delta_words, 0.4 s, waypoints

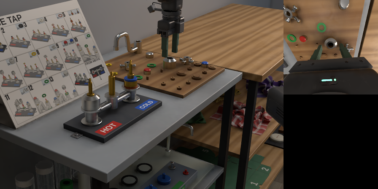R 108 475 1484, 0 100 0, 57 1 82, 58. Base. Camera 546, 1 40 92, 100 -1 0

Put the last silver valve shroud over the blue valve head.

R down 43 near 1 tipaway 0 B500500500
